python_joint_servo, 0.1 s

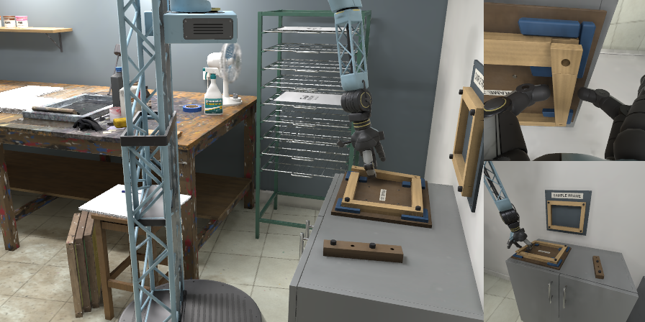R joints -27 81 -15 99 -9 -11 -34, 681 105 31, 28 -11 -95, 35 94 0, 43, tips 0 -34 158, 30 125 157, 0 32 160, -30 125 157. Torso joints 863. Camera 125 -1502 641, 4 94 -33, 100 -5 0
arm.servo_j([-0.471, 1.409, -0.255, 1.722, -0.164, -0.197, -0.588])
arm.gripper.move(0.043)
arm.move_thumb(0.000, -0.034, 0.158)
arm.move_index(0.030, 0.125, 0.157)
arm.move_middle(0.000, 0.032, 0.160)
arm.move_ring(-0.030, 0.125, 0.157)
torso.move(0.863)

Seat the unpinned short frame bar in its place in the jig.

arm.servo_j([-0.471, 1.408, -0.255, 1.723, -0.164, -0.199, -0.588])
arm.gripper.move(0.040)
arm.move_thumb(0.000, -0.031, 0.158)
arm.move_middle(0.000, 0.031, 0.161)
